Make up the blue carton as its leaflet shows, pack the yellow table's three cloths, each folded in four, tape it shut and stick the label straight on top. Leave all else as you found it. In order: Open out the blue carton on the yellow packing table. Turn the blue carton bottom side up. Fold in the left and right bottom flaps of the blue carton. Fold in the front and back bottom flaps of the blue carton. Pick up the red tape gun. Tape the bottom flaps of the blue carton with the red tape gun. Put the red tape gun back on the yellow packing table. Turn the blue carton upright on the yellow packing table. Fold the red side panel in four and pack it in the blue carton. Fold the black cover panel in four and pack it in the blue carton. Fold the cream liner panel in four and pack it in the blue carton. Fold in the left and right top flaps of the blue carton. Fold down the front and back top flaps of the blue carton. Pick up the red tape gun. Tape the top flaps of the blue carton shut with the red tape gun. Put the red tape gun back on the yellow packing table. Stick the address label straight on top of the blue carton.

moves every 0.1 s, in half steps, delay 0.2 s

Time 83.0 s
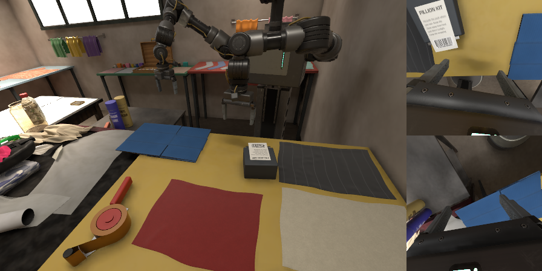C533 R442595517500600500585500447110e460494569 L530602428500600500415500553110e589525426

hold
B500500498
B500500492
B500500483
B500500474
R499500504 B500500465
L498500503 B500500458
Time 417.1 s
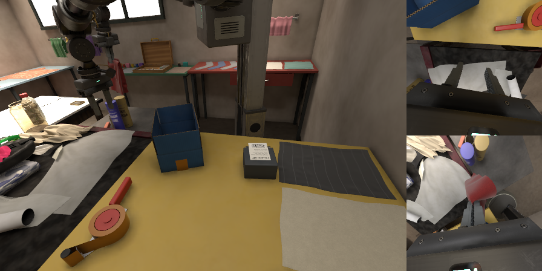C533 R377546513489599508562500579003e414457557 L400572415500600499454499411050e443477380

B460500502
B449500502
B444500502
B445500501
R512494501 B451500501
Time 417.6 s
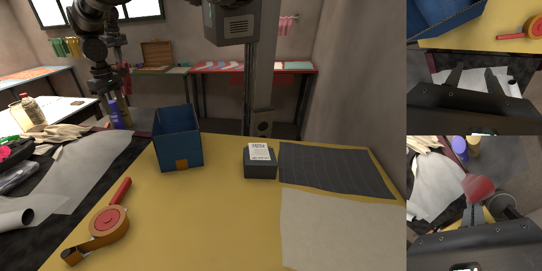C533 R393547514490599508562500579003e435456560 L417573417501600499454500411050e465477382

B461500501
B477500501
B492500502
B498500507
B498500518
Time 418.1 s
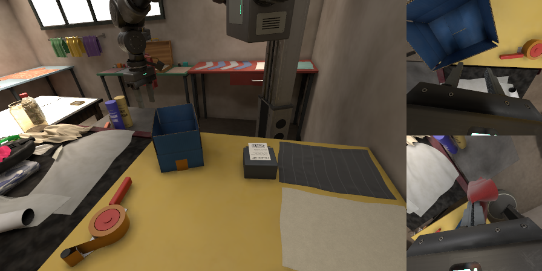C533 R417545517489599508561501579003e451457561 L441572419499600499455499411050e482477384

B496500530
R513492495 L512494497 B494500542
L509496494 B491500552
B490500561
L500502497 B490499568
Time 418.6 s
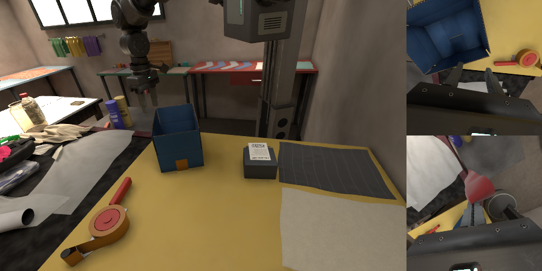C533 R417546502488599507553500585003e448457546 L451572407500600499464499407050e500477375

R498500499 B489499573
B488499578
B488499578
L504498501 B488499580
B488499578
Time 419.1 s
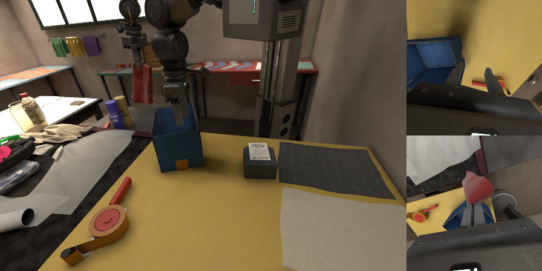C533 R428546463487599504529500596003e447457514 L486573381500600499490499401050e544477363

B488499575
B489499571
B490499565
B491499557
B492500547
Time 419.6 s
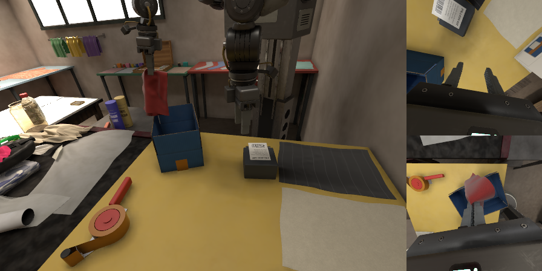C533 R452546427487599500501500600003e455457482 L530573365500600499518499402050e588477363

R498500503 B494500537
L496498502 B496500526
L493500503 B498500515
R493502503 L492500501
hold
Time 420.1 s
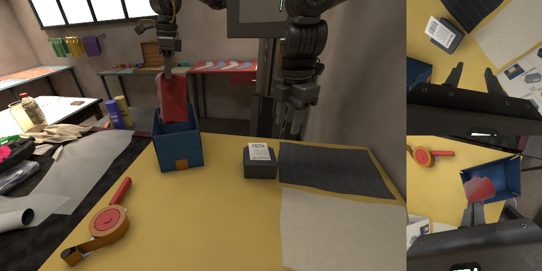C533 R468546412486599498486500599003e462457469 L554572362500600499532499405050e609477368

hold
hold
hold
hold
hold
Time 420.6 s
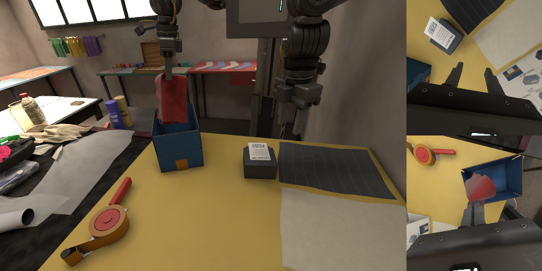C533 R467546413487599498486500599003e461457469 L554572362501600499532499405050e608477368

hold
hold
hold
hold
hold
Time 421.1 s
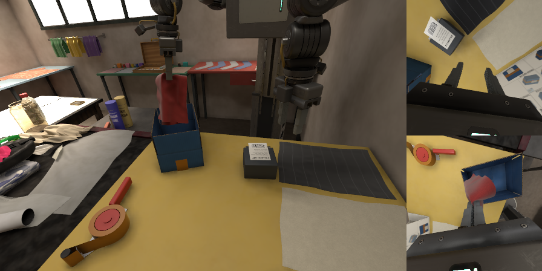C533 R467546413487599498486500599003e461457470 L554572362501600499532499405050e608477368

hold
hold
hold
hold
hold
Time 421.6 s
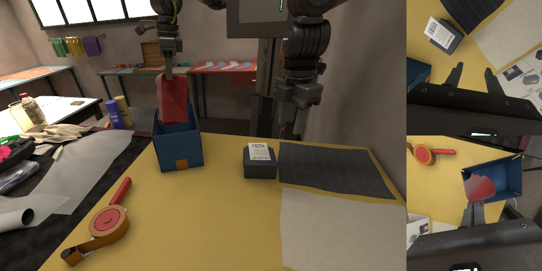C533 R467546413487599498486500599003e461457470 L554572361501600499532499405050e608477368

hold
hold
hold
hold
hold
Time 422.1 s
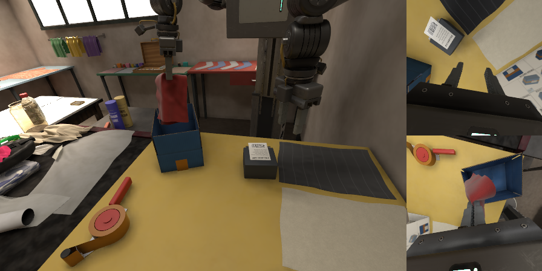C533 R467546413487599498486500599003e461457470 L554572362501600499532499405050e608477368

hold
hold
hold
hold
hold
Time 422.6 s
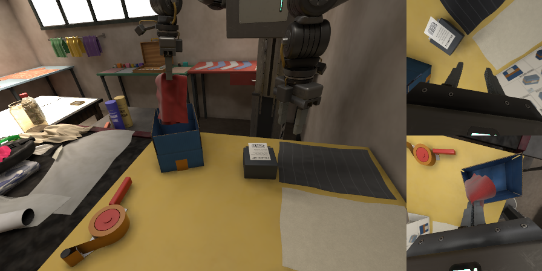C533 R467546413487599498486500599003e461457470 L554572362501600499532499405050e608477368

hold
hold
hold
hold
hold
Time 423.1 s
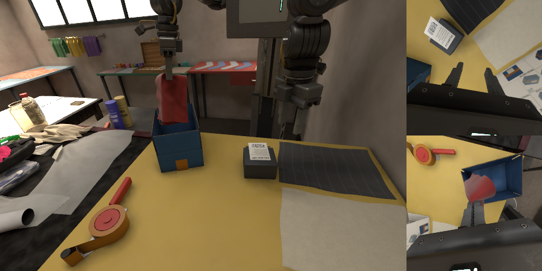C533 R467546413487599498486500599003e461457470 L554572362501600499532499405050e608477368

hold
hold
hold
hold
hold
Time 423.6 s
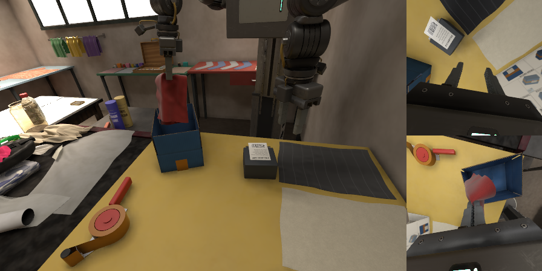C533 R467546413487599498486500599003e461457470 L554572362501600499532499405050e608477368

hold
R497524493
R497548488
R494564484
R494562484
R495560489499502502500
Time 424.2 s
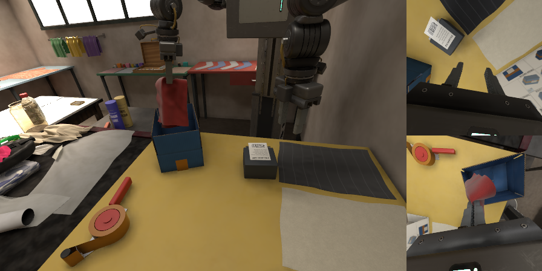C533 R467553411487599498486500599003e462463467 L554572362501600499532499405050e608477368

R500556497
R502554501
R502556501
R500556500
R500556500
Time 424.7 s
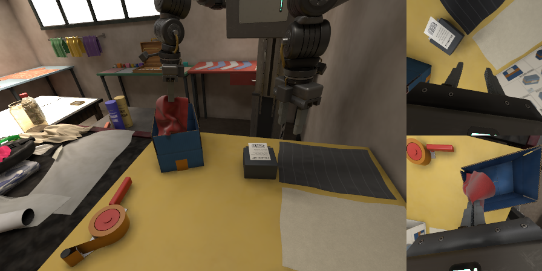C533 R466568409486599498487500599003e463473464 L554572362501600499532499405050e608477368

R498554499
R500556500
R500554500
R500556503e510532493
R502556501e511536491
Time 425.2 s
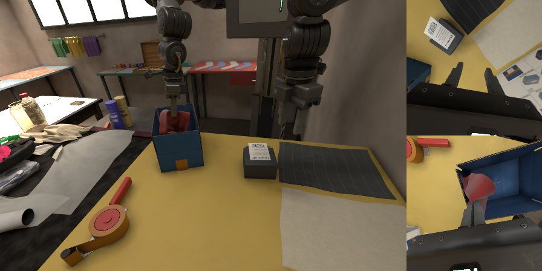C533 R466584409486599498487500599003e464484462 L554572361501600499532499405050e608477368

R502552501
R500532500
hold
hold
hold
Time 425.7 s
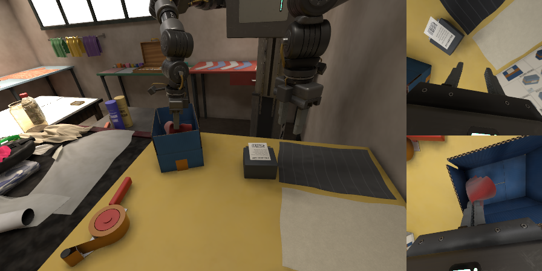C533 R466594409486599498487500599003e466491461 L554572361501600499532499405050e608477368

hold
hold
R501500498
hold
hold
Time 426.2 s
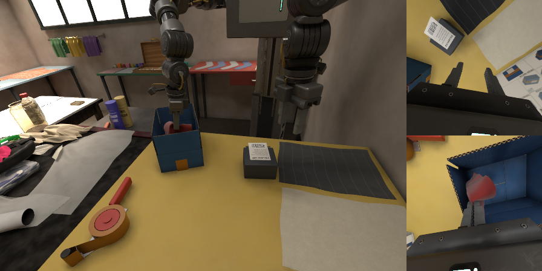C533 R466594409486599498487500599003e466491461 L554572362501600499532499405050e608477368

hold
hold
hold
hold
hold
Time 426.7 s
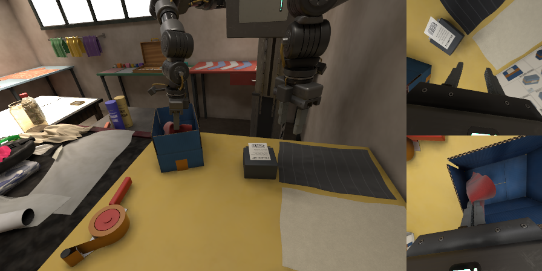C533 R466594409486599498487500599003e466491461 L554572362501600499532499405050e608477368

hold
hold
hold
hold
hold
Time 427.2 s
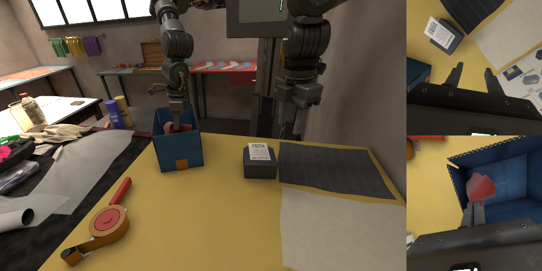C533 R466594409486599498487500599003e466491461 L554572362501600499532499405050e608477368

hold
hold
R499510509
R498522516
R498530520
R498530520
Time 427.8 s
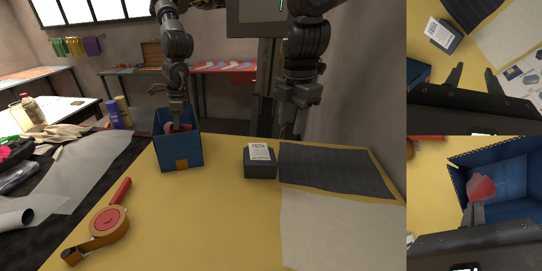C533 R466595410486599498487500599003e465492461 L554572361501600499532499405050e608477368

R498530520
R498530520
R498528523503500500500
R496526526
R495524528504500501500
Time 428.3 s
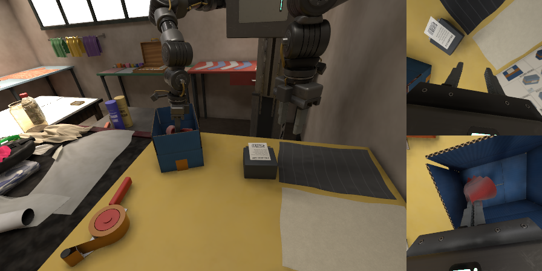C533 R466603416486599498487500599003e463497464 L554572362501600499532499405050e608477368

R496524529
R497524528504498501500e490526515
R497524528e486534517
R497526528504500501500e488536521
R497524528
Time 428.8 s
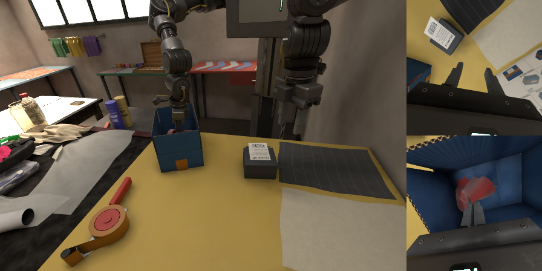C533 R465609422486599501487497599003e460503467 L554572362501600499532499405050e608477368

R497524528504500501500
R495524528506500502500
R497524528507500500500
R497522528507500500500
R497522528507500500500
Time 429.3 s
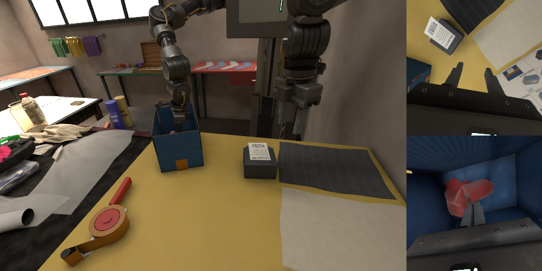C533 R464615429485599506487493599003e459508470 L554572362501600499532499405050e608477368

R496524529507500500500
R496524529506500502500
R496522529506500502500
R497522528507500500500
R497524528507500500500e502528511
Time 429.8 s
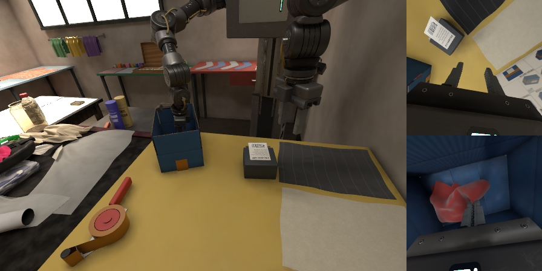C533 R463621436484598511487487598003e459513471 L554572362501600499532499405050e608477368

R497524528506500502500e502530511
R497524528506500502500
R496524526506500502500
R497524528507500500500
R497524525507500500500
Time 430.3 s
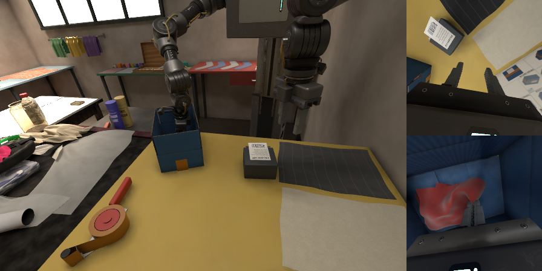C533 R462627443484597517487481597003e460519473 L554572362501600499532499405050e608477368

R497524525506500502500
R499526526506500502500
R498522523506500502500
R497514515
hold
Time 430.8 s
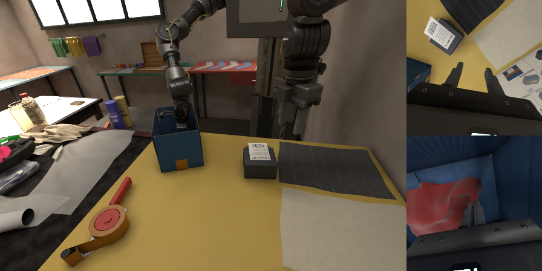C533 R461634450483596523488475596003e462524474 L554572361501600499532499405050e608477368

hold
hold
R500498500500500500523
hold
R500496500
R500494500
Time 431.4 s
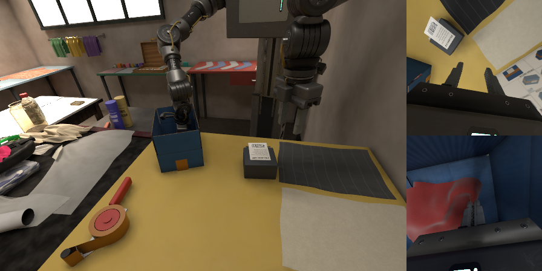C533 R461635451482596523488474596007e462524474 L554572362501600499532499405050e608477368

R501492498
R501490498
R502478494496500499500
R502468487491500499500
R502462484490500497500
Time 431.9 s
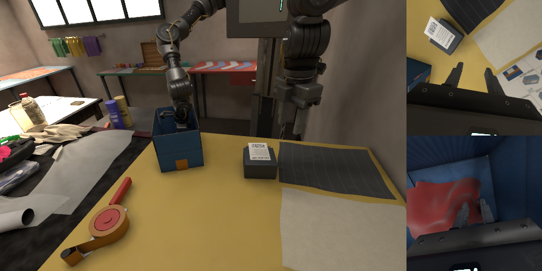C533 R461632450482596523488475596026e461522475 L554572361501600499532499405050e608477368

R502460484490500497500
R502460484488500499500
R503460482488500499500
R502452480487500498500
R502440477488500496500
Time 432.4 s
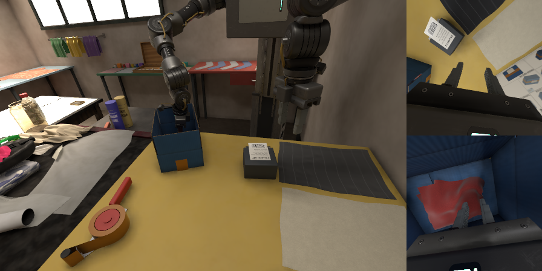C533 R462622446484598513487485598026e453514478 L554572362501600499532499405050e608477368

R502436477487500498500
R504436478488500499500
R505436476487500498500
R503432475490500497524
R502430484494500498500
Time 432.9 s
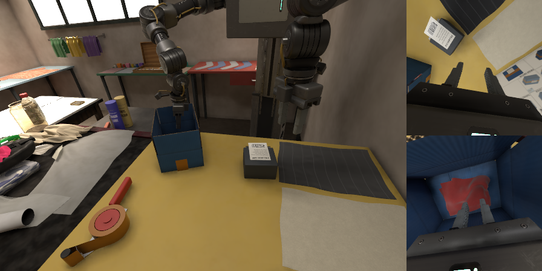C533 R462606440485599501487497599026e447504482 L554572362501600499532499405050e608477368

R501424491
R502420494
R502426494500500500500e496442499
R501452496e498458496
Re501480498
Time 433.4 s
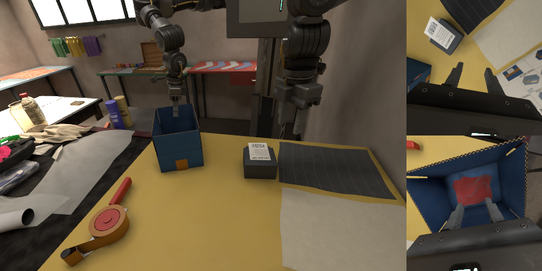C533 R463587437486599498487500599050e443491483 L554572362501600499532499405050e608477368

hold
hold
hold
hold
R500524510500500500505 L500494500
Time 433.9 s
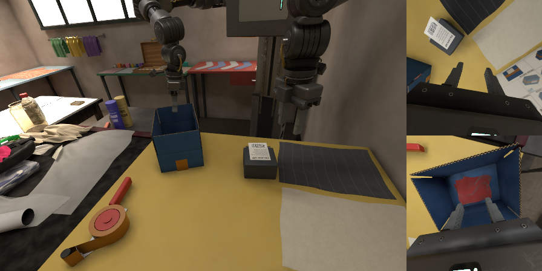C533 R463585437486599498487500599050e444488483 L554573362501600499532499405050e608477368

R499554519
R497576525500500497500
R494578525500500497497
R496578526
R497574525
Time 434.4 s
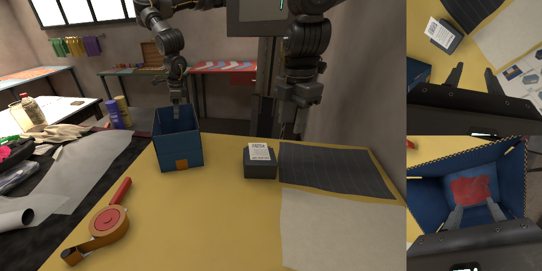C533 R462598441487599499487500599055e443498485 L554572361501600499532499405050e608476368

R500564517
R499554512
R500548507
R500548507e510526500
R500548507
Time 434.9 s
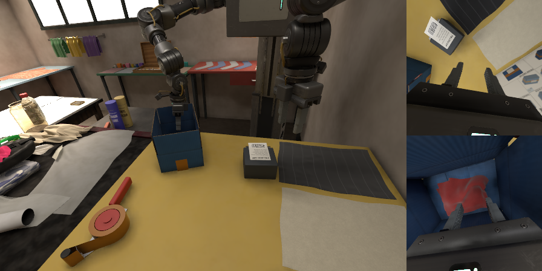C533 R462615445487599499487500599052e444509487 L554572361501600499532499405050e608476368

R500546507
R500548507
R500546507
R498536506
R499524502
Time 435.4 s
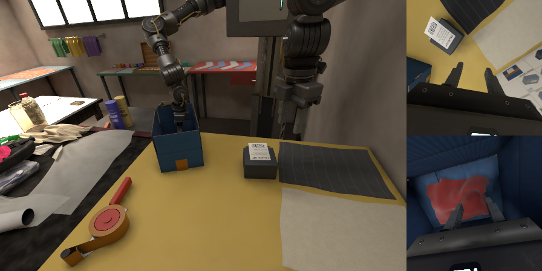C533 R462627447488599499487500599052e447517487 L554572361501600499532499405050e608476368

R502520501
R502518501
R500518500
R499518502
hold
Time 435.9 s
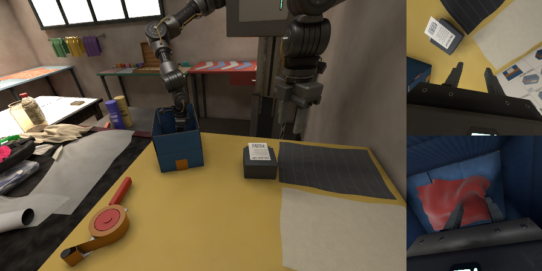C533 R461633447487599498487500599052e449521487 L554572361501600499532499405050e608476368

R500504500
hold
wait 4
R500502500
R500504500
hold
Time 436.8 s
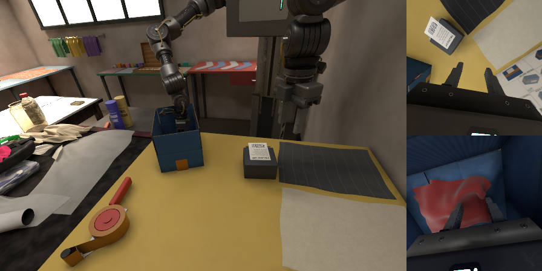C533 R461634447487599498487500599052e450522487 L554572361501600499532499405050e608476368

hold
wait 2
R500502500
R500506500
R500508500
R499508502
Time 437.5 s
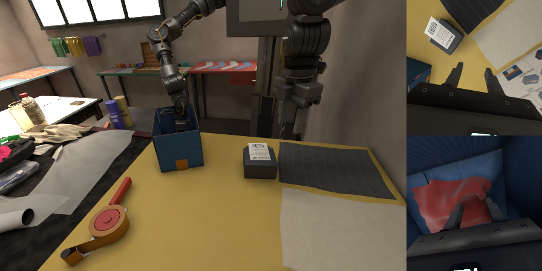C533 R461635447487599498487500599052e450523487 L554572361501600499532499405050e608476368

R499506502
R499506502
hold
R500502500
hold
